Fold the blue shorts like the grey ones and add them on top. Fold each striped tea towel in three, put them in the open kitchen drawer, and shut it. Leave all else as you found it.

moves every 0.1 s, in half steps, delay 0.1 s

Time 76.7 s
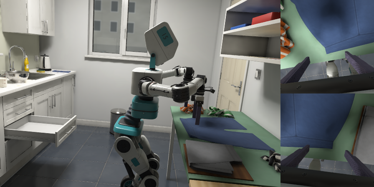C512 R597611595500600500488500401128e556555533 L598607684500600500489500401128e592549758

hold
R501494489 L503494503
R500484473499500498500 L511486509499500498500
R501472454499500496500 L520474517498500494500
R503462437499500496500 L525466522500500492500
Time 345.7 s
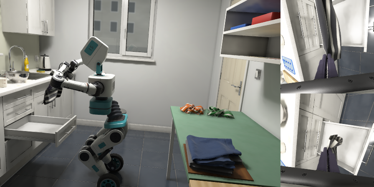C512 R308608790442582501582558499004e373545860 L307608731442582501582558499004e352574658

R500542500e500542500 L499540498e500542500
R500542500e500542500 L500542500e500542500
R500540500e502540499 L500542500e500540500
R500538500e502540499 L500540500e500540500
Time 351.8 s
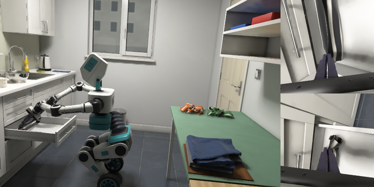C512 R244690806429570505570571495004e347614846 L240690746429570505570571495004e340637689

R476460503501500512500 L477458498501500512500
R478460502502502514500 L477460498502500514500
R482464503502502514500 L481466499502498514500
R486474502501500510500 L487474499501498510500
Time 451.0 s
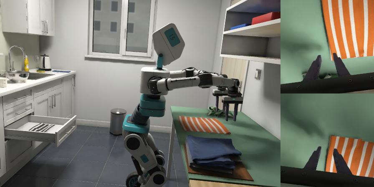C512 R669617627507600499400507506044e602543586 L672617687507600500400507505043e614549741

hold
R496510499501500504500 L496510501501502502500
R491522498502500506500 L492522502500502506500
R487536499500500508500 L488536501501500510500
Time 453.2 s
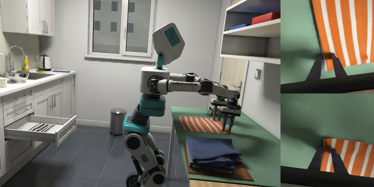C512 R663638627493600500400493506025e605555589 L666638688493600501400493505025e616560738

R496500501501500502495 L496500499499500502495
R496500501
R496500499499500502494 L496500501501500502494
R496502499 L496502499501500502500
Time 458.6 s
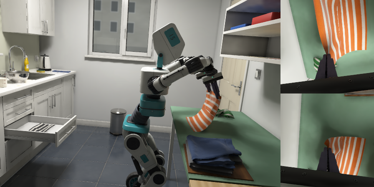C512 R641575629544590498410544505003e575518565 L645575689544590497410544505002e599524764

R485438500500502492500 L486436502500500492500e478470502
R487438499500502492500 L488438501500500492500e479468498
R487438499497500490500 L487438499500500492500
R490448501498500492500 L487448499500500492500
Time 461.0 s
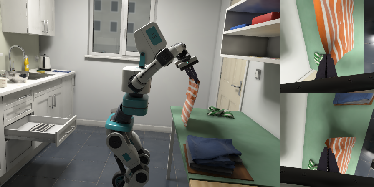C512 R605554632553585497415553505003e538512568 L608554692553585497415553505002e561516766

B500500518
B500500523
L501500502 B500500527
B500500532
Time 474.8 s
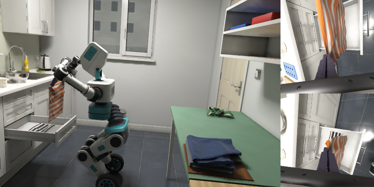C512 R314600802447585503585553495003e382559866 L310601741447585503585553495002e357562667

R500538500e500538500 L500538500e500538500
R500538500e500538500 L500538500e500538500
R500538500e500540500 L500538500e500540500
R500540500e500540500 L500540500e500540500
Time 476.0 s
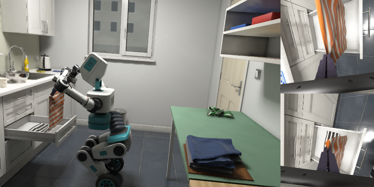C512 R314619802447585503585553495003e382578866 L310620741447585503585553495002e357582667

L500502500
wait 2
R494508500 L492508500
R484518501 L484518501
R473526500501502502500 L473526500
R469530501 L466530499501502502500
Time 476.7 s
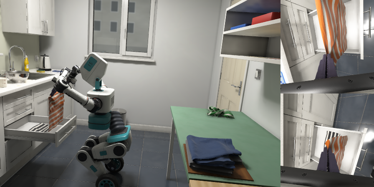C512 R312622802447585503585553495003e380579866 L308622741447585503585553495002e356583667

R466532499 L462534498
R465534500501500502500 L463534500499502502500
R465534500 L465534500
R465532502501502504500 L465532500501500504500
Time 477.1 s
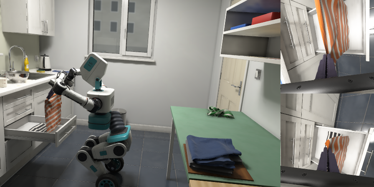C512 R304629801446584504584554494003e376582864 L300629741446584504584554494002e352588667

R465532502 L463532500501500504500
R463532502499500504500 L463534502499500504500
R462532505500500506500 L462532505500500506500
R462530505 L461530503e492512502
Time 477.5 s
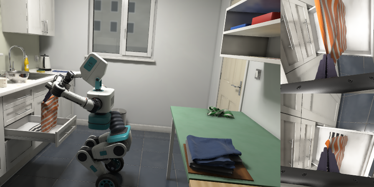C512 R296636802444583504582556494003e372585864 L292637742444583504582556494002e350592668

R459526503501500504500 L459526503501500504500
R457524504502500506500e487508491 L457522504502500506500
R457524504500500506500e487508491 L456522505502500506500
R455520503500500506500 L455522503500500506500
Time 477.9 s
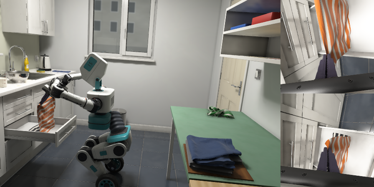C512 R287642803441581505580559494003e368588862 L283642742441581504580559494002e347595669

R456524505500498506500 L457524504500500506500
R457524504 L457524504502500506500
R457524504502500506500 L457524502502500506500
R457526504502500506500 L457526502500500506500
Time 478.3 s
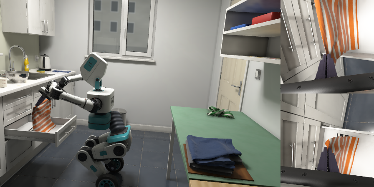C512 R277647804438579504578562494003e364591860 L273647743438578505578562494002e345599672

R459528503500500506500 L459528503500500506500
R460528505500500506500 L462528505502500506500
R463530502500500506500 L461528503502500506500
R463530502 L461532503499500504500e491514513
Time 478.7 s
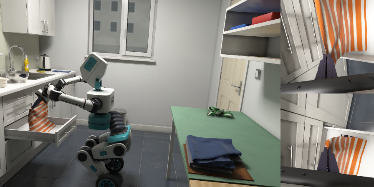C512 R268653804435576505576565494003e360596858 L264653744435576505576565495002e342604674

R462530505501500504500 L463532502499500504500
R464532504502500506500 L463530502502500506500
R463532502500500506500 L463532502502500506500
R463532502500500506500 L464532504
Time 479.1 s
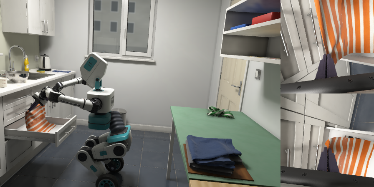C512 R260661805433574505574568495003e356600855 L256660744433574505573568495002e340608677

R464532504 L464532504499500504500
R466534504501500504500 L465534502500500506500
R466534504502500506500 L465534502500500506500
R466534504500500506500e487518485 L465534502502500506500
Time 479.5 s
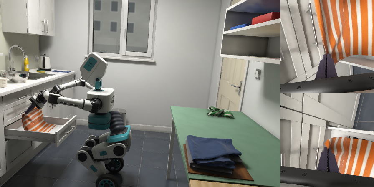C512 R252668806430572506571570495003e353606852 L248668745430571505571570495002e338613681

R465532502500500506500 L466534504502500506500
R468534503500500506500 L468532503500500508500
R474530503500500506500 L473528501500500506500
R482520501502500506500 L480522502502500506500
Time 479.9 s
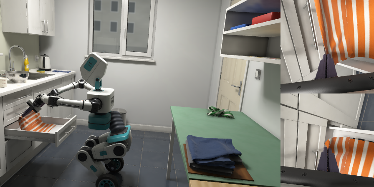C512 R245675806427569506568573495003e350610848 L241675746427568505568573495002e336619684

R490510501501500504500 L490510501501500504500
L498504499
hold
hold
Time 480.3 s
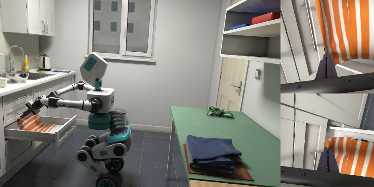C512 R243677806426567506567574495003e350612848 L239677746426567506567574495002e336620685

L500500500
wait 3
R496494501 L496492499
R490486501499500498500 L490486501e499486511
R487482499 L488484501499500498500e499488513
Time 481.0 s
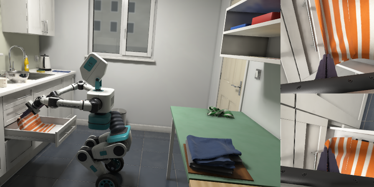C512 R242676806426567506567574495003e349611847 L238676746426567506567574495002e336619686

R490484501 L490484501
R490484501 L490484501
R490484501499500498500 L490484501500500500500
L494492500
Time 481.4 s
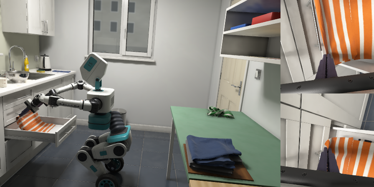C512 R240672806427568506568573495003e349611846 L235673746427568506568573495002e336618688

R498498501
L500500500
hold
hold
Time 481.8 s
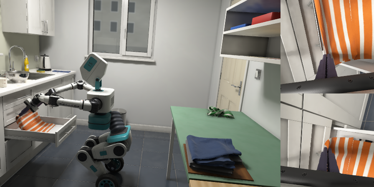C512 R240672806427568506568573495003e349611845 L235672746427568506568573495002e336618688

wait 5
R508504500501500502500 L508504500
R516510499 L516510499501500502500
R525514499501500504500 L524514497501500504500
R530518497500500506500 L530518496499500504500
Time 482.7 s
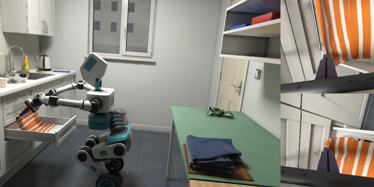C512 R242674806426567506567574495003e350610848 L238674746426567506567574495002e336618685

R532520497 L532522497499500504500
R533524499501500502500 L530522497
R532524497501500502500 L530524497501498502500
R530524497501500502500 L532524497501500504500e503504482
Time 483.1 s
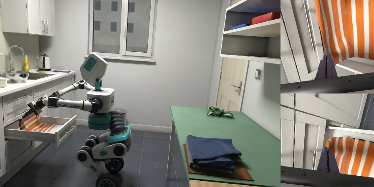C512 R249678806424565506565576495003e352611852 L244678745424565506565576495002e337620680

R530522497501500502500 L532522497e504500484
R532522497501500502500e506504513 L532520497501500502500
R535522498501500502500e506502513 L532520497
R534520496501500502500 L534520496
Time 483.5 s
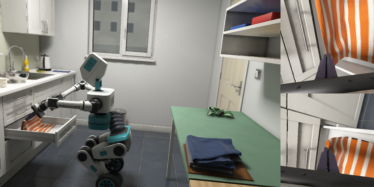C512 R256683805423564506563577495003e353612855 L252683745423563506563577495002e338620677

R535520498 L534520496
R535518498 L536520496
R537518498499500498500 L536518496
R537518498499500496500 L536518496499500498500
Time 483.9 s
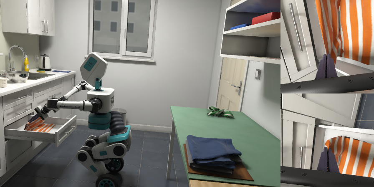C512 R264687805423563506563578496003e354614858 L260687744423563506563577496002e339622673

R537518498499500496500 L537518498499500496500
R536518496501500496500 L536520496498498494500
R535522498500500494500 L534522496498500492500
R534524496500500492500e503498503 L534524496500500492500
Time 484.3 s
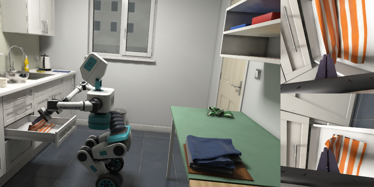C512 R272691804425565505565576496003e355615860 L268691743425566505565575495002e340623672

R532528497499502490500e499498498 L532528497500500492500
R532528497499500490500e500502500 L532530497499500490500
R530530497499500490500 L530530497499500490500
R527534499499500490500 L526532497499500490500
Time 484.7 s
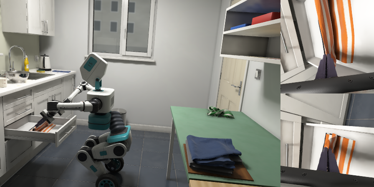C512 R279697803429571505570571495003e356616860 L275697743429571506570571495002e340625670

R526534497499500490500 L524534497499500490500
R525536499499500490500 L525534499499500490500
R523536500500500492500 L522536498500500492500e498506507
R518536499500500492500 L518536499498500492500e498510507
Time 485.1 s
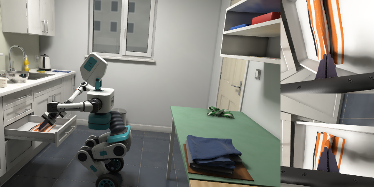C512 R285705803435576505575565494003e355619860 L280705742435576505575565494002e340627671

R514532498500500492500 L514532498498500492500e498512507
R510524499500500494500 L510524499500500494500
R506512500 L506512500
hold
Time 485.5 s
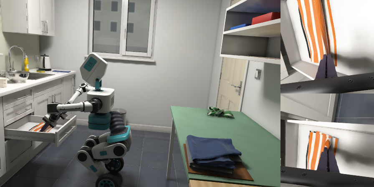C512 R288711803438579505578562494003e354621860 L283711742438579505578562494002e340629671

hold
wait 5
R498500501500500500509 L498498501500500500510
R496498501500500500521 L496496499500500500522
R496498501 L496496499
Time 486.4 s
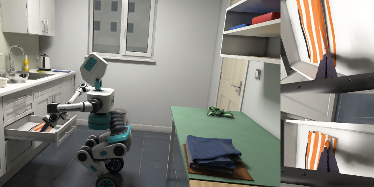C512 R287711803438579505578562494003e354621860 L283711742438579505578562494002e340629671

R496496501 L496496499
hold
hold
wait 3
R510492497499500496500 L511492501499500496500
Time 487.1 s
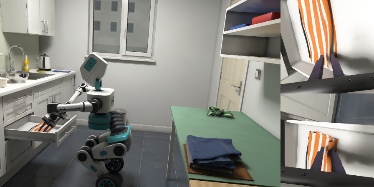C512 R287710803438579505578562494024e354620860 L282710742438579505578562494024e340629671

R520480496500500492500 L521480500500500492500
R529466498499500490500 L529468498499500490500
R530460497499500488500e510462505 L530462496498500486500
R524452497500500485500 L524452497497500484500
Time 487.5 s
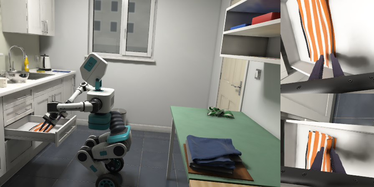C512 R292705803443582504582557494024e356614861 L287705742443582504582557493024e340624669

R516448499499500484500 L518448497497500484500
R515446500497500484500 L514448498500498485500
R512446499498500486500 L510446499500498485500
R508446498501500489500 L508444500499500490500
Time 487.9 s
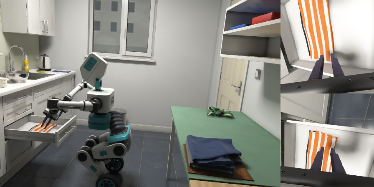C512 R295694802453588503588547493024e359607863 L291694742453588504588547494024e341617668

R504444501500500492500 L506444500498500492500
R504444499500500492500 L504444499498500492500e505466503
R502444501500500494500 L502444501500500492500e506466505
R504444499500500494500 L504444501500500494500
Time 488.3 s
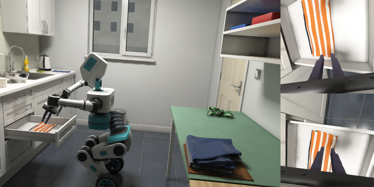C512 R297682802459591503591541493024e361601863 L292681742459591503591541493024e343610669

R504444501500500494500 L504444501500500494500
R502444499500500494500e508472493 L504444499498500494500
R504448499500500492500 L502446499498500494500
R502454499 L502456499500500494500
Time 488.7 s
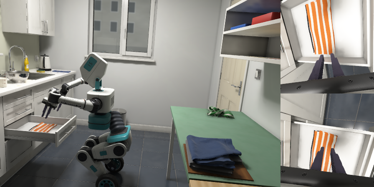C512 R297669802463593503593537494024e363596862 L293669742463593503593537493024e344605669

R502466499499500496500 L502468499
R502484499 L502482499499500498500
hold
hold
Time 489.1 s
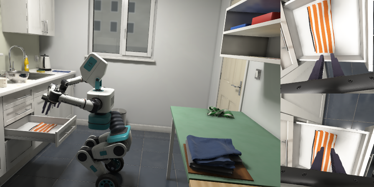C512 R298663802466594502594534493024e364594862 L293663741466594503594534493024e344603670

hold
hold
hold
L500502500
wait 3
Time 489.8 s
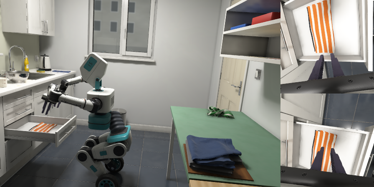C512 R298663802466594502594534493024e364594862 L293663741466594503594534493024e344603670

R500498500 L500498500
R500490500e499488498 L500492500e501488502
R500482500e499478498 L500482500e501476502
R500474500e500472500 L500472500e501470502
R500466500e500466500 L500466500e500466500
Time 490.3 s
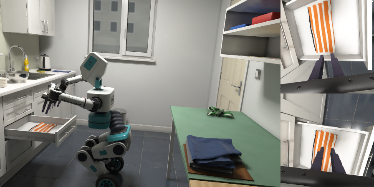C512 R298660802466594502594534493024e364590862 L293660741466594503594534493024e344599670

R500456500e500460500 L500458500e500460500
R500450500e500456500 L500450500e501456502
R501450502e502456499 L500450500e501454502
R500456500e500458500 L500456500e501458502
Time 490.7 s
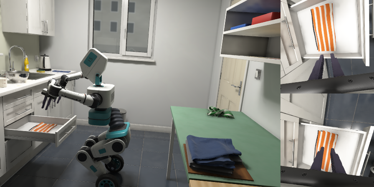C512 R298649802466594502594534493024e364581862 L293649742466594503594534493024e344590670

R500460500e499460498 L500460500e500460500
R500462500e499460498 L500460500e500460500
R500462500e499460498 L500462500e500462500
R500460500e499462498 L500460500e500462500
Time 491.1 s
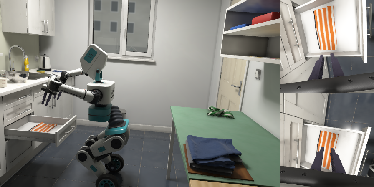C512 R298640802466594502594534493024e364572862 L293640741466594503594534493024e344581670

R500464500e498464501 L500466500e498464501
R500462500e498460501 L500462500e498460501
R500460500e499456498 L500458500e500456500
R500456500e499456498 L500456500e501456502
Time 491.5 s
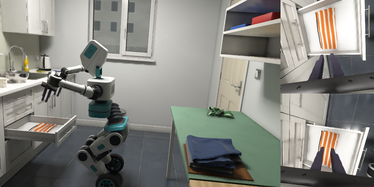C512 R298632802466594502594534493024e364563862 L293632742466594503594534493024e344572670

R500458500e499460498 L500458500e500458500
R500462500e498462501 L500462500e500460500
R500460500e500460500 L500460500e500460500
R500458500e499458498 L500458500e500460500
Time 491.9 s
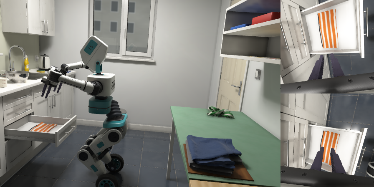C512 R298623802466594502594534493024e364555862 L293623742466594503594534493024e344563670

R500460500e499460498 L500460500e500460500
R500462500e499460498 L500462500e500460500
R500462500e500460500 L500462500e500462500
R500460500e500462500 L500460500e500462500
